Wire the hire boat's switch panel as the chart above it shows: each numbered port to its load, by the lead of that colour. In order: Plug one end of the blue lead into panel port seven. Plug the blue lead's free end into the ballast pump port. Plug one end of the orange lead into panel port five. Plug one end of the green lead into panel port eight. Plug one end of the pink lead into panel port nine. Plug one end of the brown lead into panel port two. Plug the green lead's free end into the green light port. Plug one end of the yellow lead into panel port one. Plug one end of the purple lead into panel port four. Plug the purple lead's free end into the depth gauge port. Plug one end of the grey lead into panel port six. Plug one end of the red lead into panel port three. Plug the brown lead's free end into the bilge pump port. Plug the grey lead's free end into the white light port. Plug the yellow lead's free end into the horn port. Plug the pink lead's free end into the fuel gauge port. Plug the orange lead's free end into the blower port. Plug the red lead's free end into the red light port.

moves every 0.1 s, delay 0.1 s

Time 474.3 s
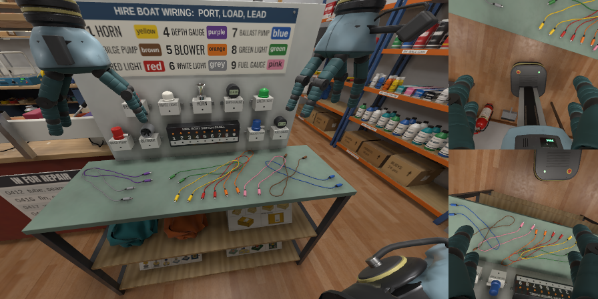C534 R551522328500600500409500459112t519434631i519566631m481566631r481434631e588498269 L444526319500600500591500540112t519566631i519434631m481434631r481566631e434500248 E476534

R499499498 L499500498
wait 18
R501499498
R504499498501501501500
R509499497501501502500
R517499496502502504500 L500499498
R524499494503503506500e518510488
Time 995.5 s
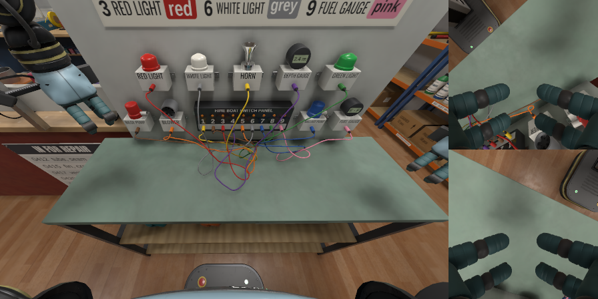C548 R628583306500600499410499457026t519479609i519521609m481521609r481480609e629556235 L427557317500600501425500566025t519521609i519479609m481479609r481520609e383524258 E500548

L479515479499521500500
L489508489
L496503495499505501500
L499501498
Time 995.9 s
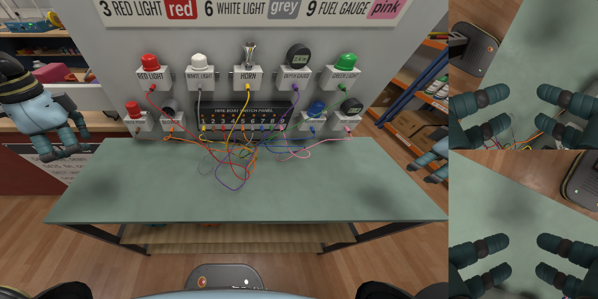C548 R628583306500600499410499457026t519479609i519521609m481521609r481480609e629556235 L419563309501600501448500585025t519521609i519479609m481479609r481520609e377535251 E500548

hold
hold
hold
hold
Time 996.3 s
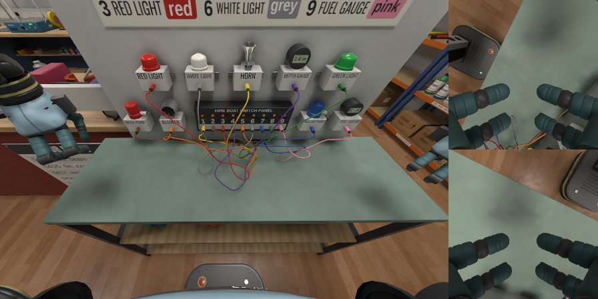C548 R628583306500600499410499457026t519479609i519521609m481521609r481480609e629556235 L418563309500600500449500586025t519521609i519479609m481479609r481520609e377536251 E500548

hold
hold
hold
hold
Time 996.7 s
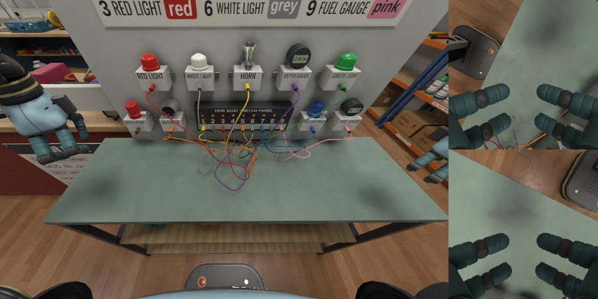C548 R628583306500600499410499457026t519479609i519521609m481521609r481480609e629556235 L418563309500600500449500586025t519521609i519479609m481479609r481520609e377536251 E500548

hold
hold
hold
hold
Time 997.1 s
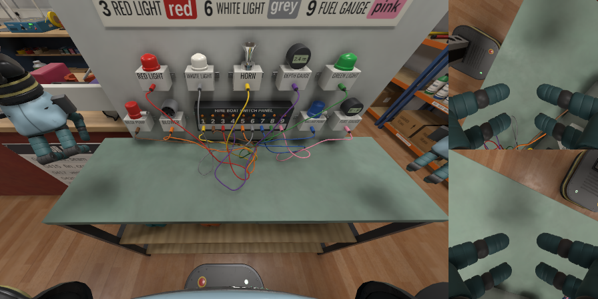C548 R628583306500600499410499457026t519479609i519521609m481521609r481480609e629556235 L418563309500600500449500586025t519521609i519479609m481479609r481520609e377536251 E500548

done
